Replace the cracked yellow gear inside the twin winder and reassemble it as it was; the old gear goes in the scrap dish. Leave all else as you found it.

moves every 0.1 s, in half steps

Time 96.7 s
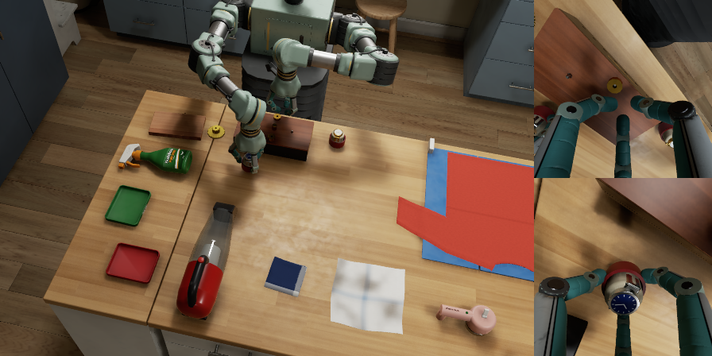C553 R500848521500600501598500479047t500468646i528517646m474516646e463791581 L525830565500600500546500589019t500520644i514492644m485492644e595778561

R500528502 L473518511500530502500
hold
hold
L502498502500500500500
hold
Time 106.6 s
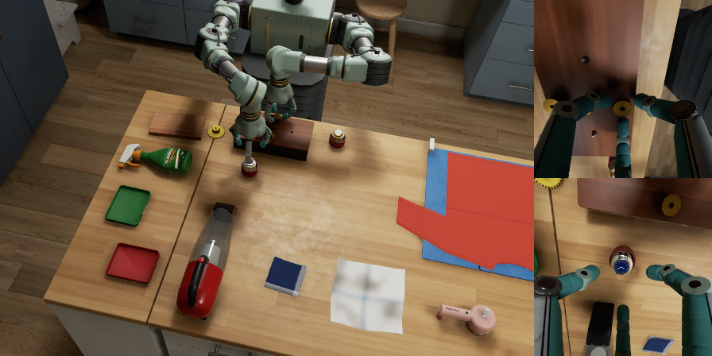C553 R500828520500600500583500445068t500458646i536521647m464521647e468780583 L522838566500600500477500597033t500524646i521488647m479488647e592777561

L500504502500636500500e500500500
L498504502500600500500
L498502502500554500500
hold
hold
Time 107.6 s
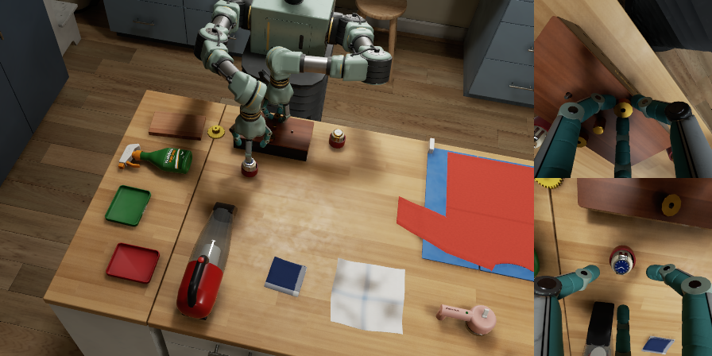C553 R500828520500600500583500445068t500458646i536521647m464521647e468780583 L522839566500600500539500592023t500520647i516491647m483490647e592777561

L500498502500492500500t500494500i495503500m500501500
L501498504500484500500t500494499i499500499
L501498504500446500500t500494497i491504496m509505496
L500498502500404500500t500490495i486508492m516509492
L498498502500376500500t500490494i484509491m517511491
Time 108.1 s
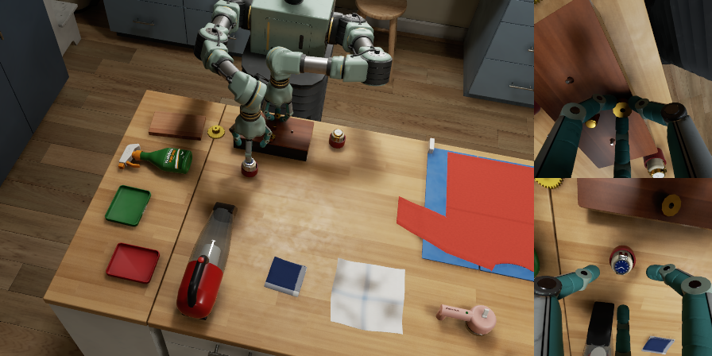C553 R500828520500600500583500445068t500458646i536521647m464521647e468780583 L522839566500600500500500600019t500516647i515492647m485489647e592778560

L498498502500366500500m515510492
L498496502500362500500t500489494i483509490m515511491
L499496504500362500500t500488494i482509490m517512490
L499496504500362500500t500486493i480510488m519513488e498526490
L499496504500362500500i479511488
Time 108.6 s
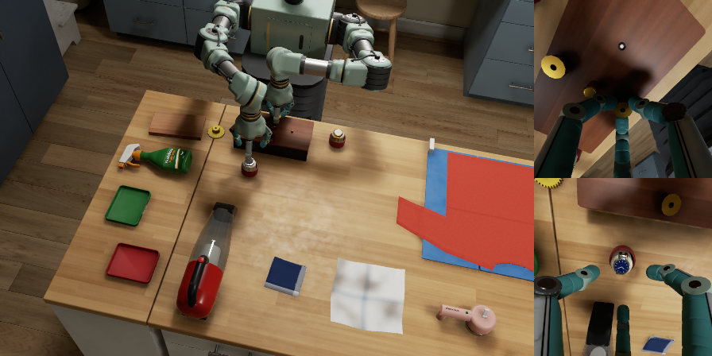C553 R500828520500600500583500445068t500458646i536521647m464521647e468780583 L522839566500600500413500549018t500516646i515492647m485490647e592781559

L499496504500362500500
L499496504500362500500
L499496504500364500500
L499496504500364500500
L499496504500362500500
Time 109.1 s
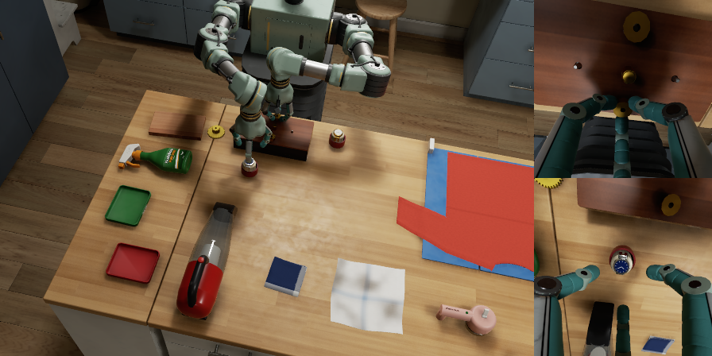C553 R500828520500600500583500445068t500458646i536521647m464521647e468780583 L522839566499600500415500447018t500516646i515492647m485490646e591786558

L499496504500362500500
L497496505500362500500e490532491
L497496505500364500500
L497496505500362500500
L497496505500362500500
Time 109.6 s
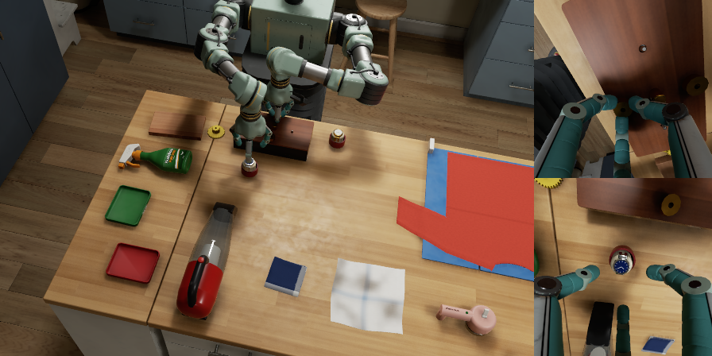C553 R500828520500600500583500445068t500458646i536521647m464521647e468780583 L522839566500600500506500400018t500517646i515492647m486490646e590792556

L497496505500362500500
L497496505500364500500t500485493i479509488m517513489
L497496505500364500500e489536494
L496496503500364500500
L498496502500362500500
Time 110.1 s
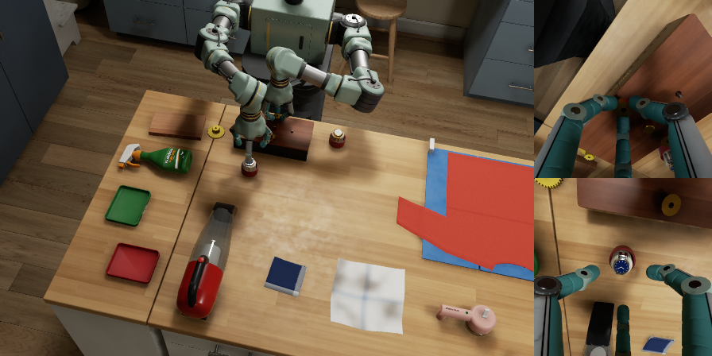C553 R500829520500600500583500445068t500458646i536521647m464521647e469780583 L522839566500600500590500457018t500517647i514492647m485491646e588799555

L498496502500370500500
L498496502500410500500
L498496502500456500500
hold
L498496502500498500500
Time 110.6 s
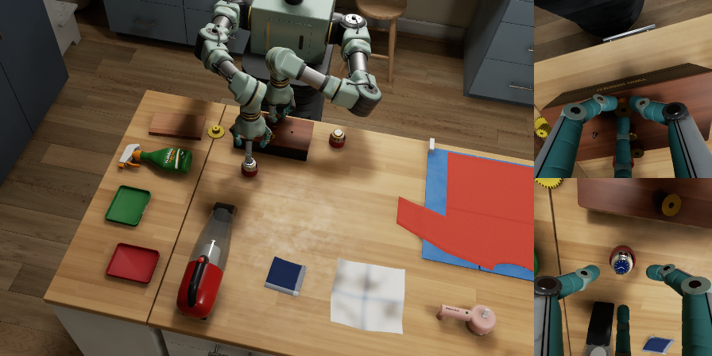C553 R500828520500600500583500445068t500458646i536521647m464521647e469780583 L522839566500600500600500507018t500517647i514492646m485491646e587803554

hold
Lt500488494i485508491m514509492
L498496502500504500500t500496499i495503498m505503498
L498496502500514500500t500501500i501500500m499500500
L498494502500550500500t500502500i502499500m498499500
L500492502500592500500t500503499i502498499m498498499e509478503
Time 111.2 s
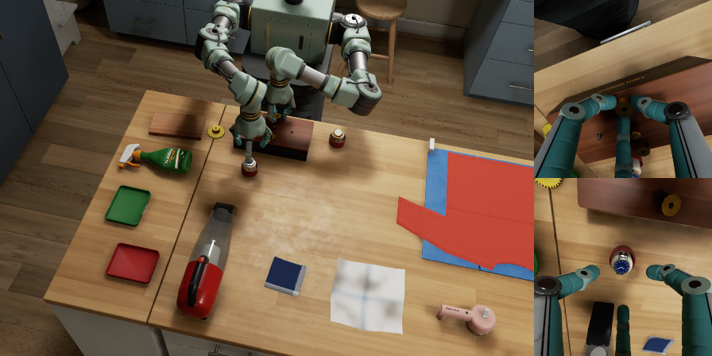C553 R500828520500600500583500445068t500458646i536521647m464521647e469780583 L522839566500600500599500489023t500520647i516491647m483491647e587802554

L500492502500622500500t500503499i503498499m497498499e509474503
L501494504500630500500t500505500i505497500m496497500
L501496504500632500500t500503500
L501498504500632500500
L500498502500634500500
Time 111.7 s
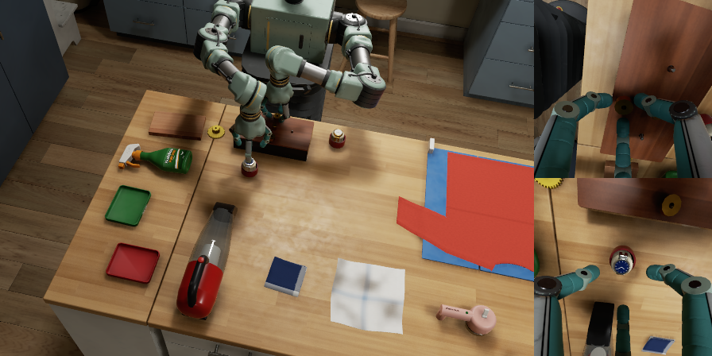C553 R500829520500600500583500445068t500458646i536521647m464521647e468780583 L522838566500600500552500415033t500525647i521488647m479488646e589795555

L500498502500634502500
L500496502500632502500
L500498502500632500500
L498496502498632500500e503480506
L498498502498632500500
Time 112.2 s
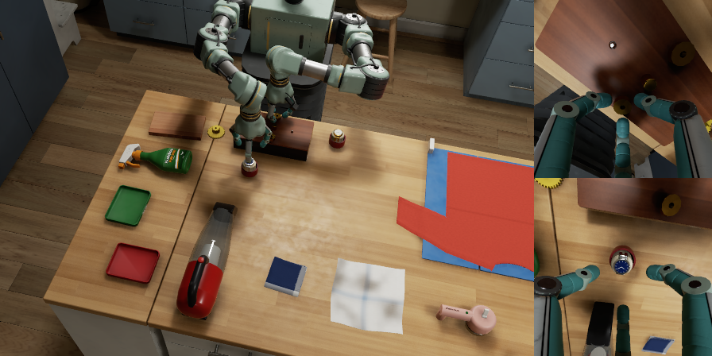C553 R500828520500600500583500445068t500458646i536521647m464521647e468780583 L522838566500600500444500417033t500525647i521488647m479488646e590788557

L499498504500632500500
L500498502500634500500
L500496502500634500500
L500496502500634500500
L500496502500632500500
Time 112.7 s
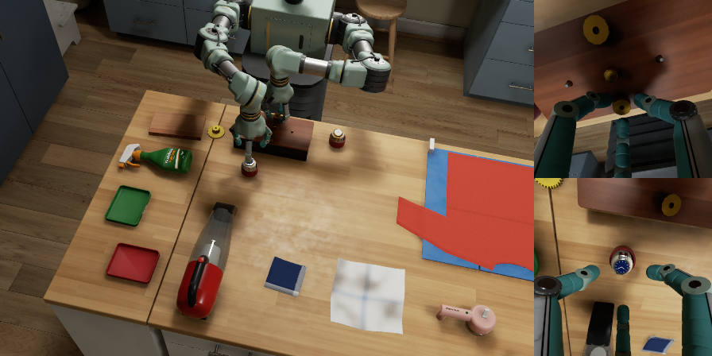C553 R500828520500600500583500445068t500458646i536521647m464521647e468780583 L522838566500600500400500506033t500525647i521488647m479488646e591783559

L500498502500632500500
L500498502500632500500
L500498502500634500500
L501498504500634500500
L498498502500634500500e500496502
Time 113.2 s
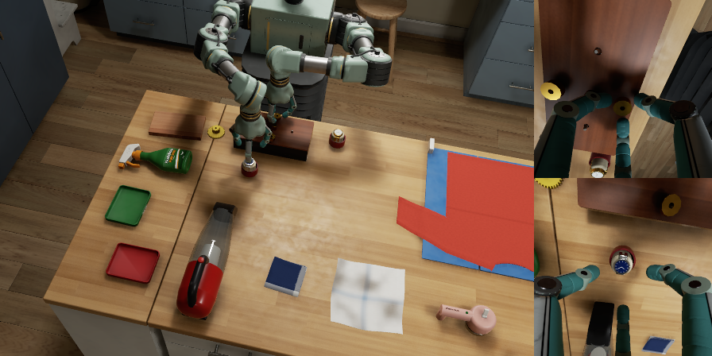C553 R500828520500600500583500445068t500458646i536521647m464521647e468780583 L522838566500600500454500589033t500525647i521488647m479488646e592778560

L499498504500632500500
L498498502500632500500
L500500502500632500500
L500504502500626500500
L500504502500588500500
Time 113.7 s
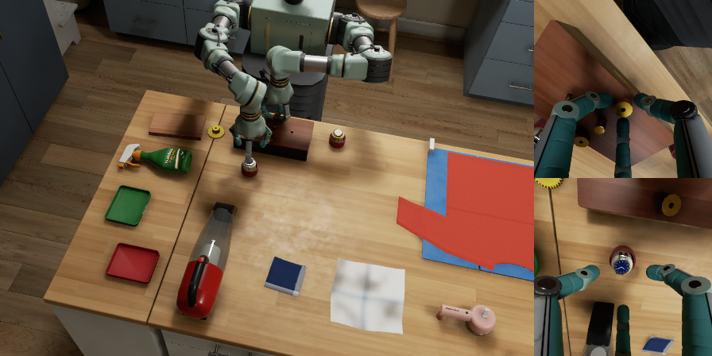C553 R500828520500600500583500445068t500458646i536521647m464521647e468780583 L522839566500600500543500590033t500525647i521488647m479488646e592776561

hold
hold
hold
L499496504500500500500
Lt500496500i496502500m503502500
L499496504500498500500t500495500i495503500m504502500
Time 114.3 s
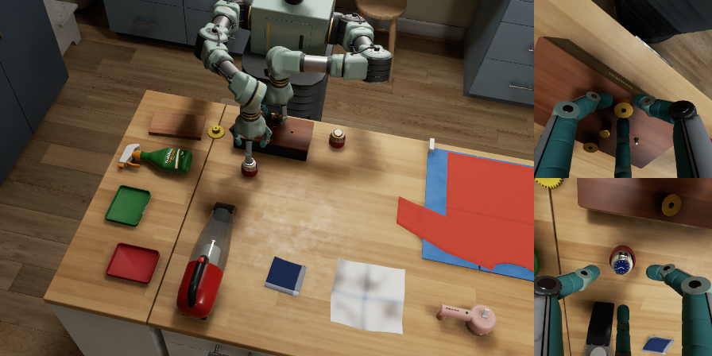C553 R500828520500600500583500445068t500458646i536521647m464521647e468780583 L522839566500600500560500580030t500523647i520489647m480488646e592776561

L500498502500494500500t500495500m504502500
L500498502500492500500t500495500i495503500m504502500
L500498502500490500500t500495500i495503500m499500500
L500498502500492500500t500499500i495503500m499500500
L500498502500484500500t500497498i496502498m504503498
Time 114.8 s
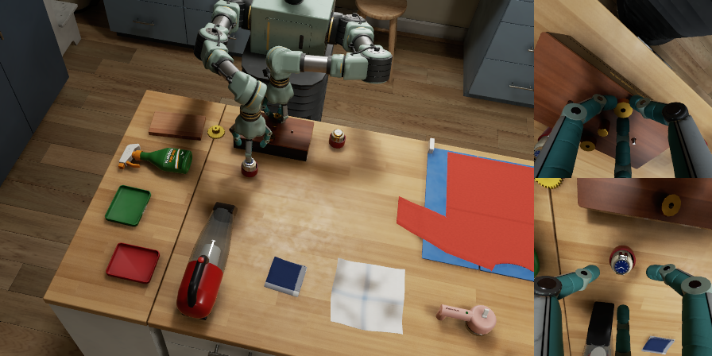C553 R500828520500600500583500445068t500458646i536521647m464521647e468780583 L522839566500600500555500584022t500518647i515491648m481489647e592776561

L500498502500446500500t500492496i491506494m511506495
L500498502500400500500m510506496
L500498502500370500500t500491496i489506494m510507495
L499498504500360500500t500490496i486506493m511508495
L499496504500358500500t500488495i484507492m513509494
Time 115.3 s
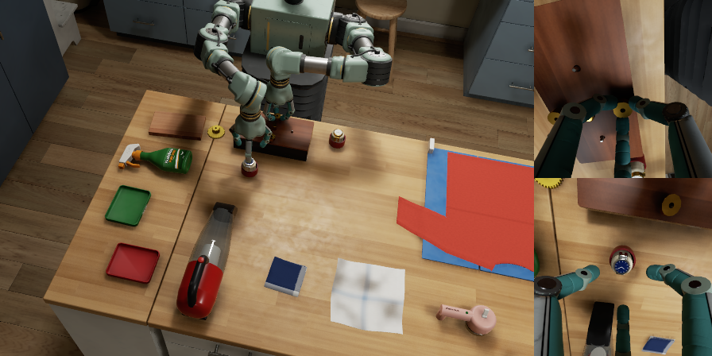C553 R500829520500600500583500445068t500458646i536521647m464521647e468780583 L522839566500600500476500597019t500517646i515492647m484490646e592778560

L499496504500356500500t500487494i483509490m515510492e496524490
L500498502500356500500t500487493i481511488m517511490
L501498504500358500500t500486493i480511488
L501496504500358500500
L499496504500358500500
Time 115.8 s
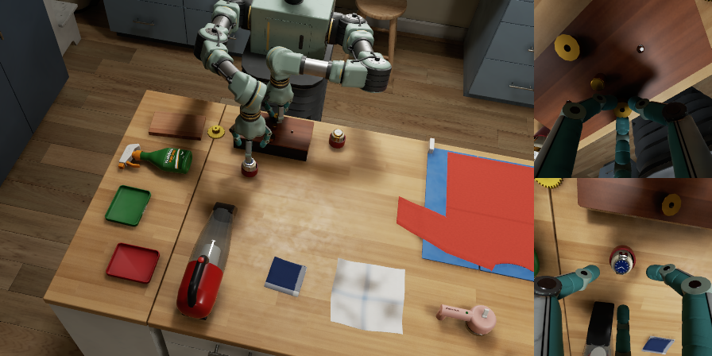C553 R500828520500600500583500445068t500458646i536521647m464521647e468780583 L522839566500600500405500532018t500516646i515492647m485490646e592782559

L501496504500356500500
L499496504500356500500
L499496506500356500500
L499496506500358500500e492530491
L499498506500358500500
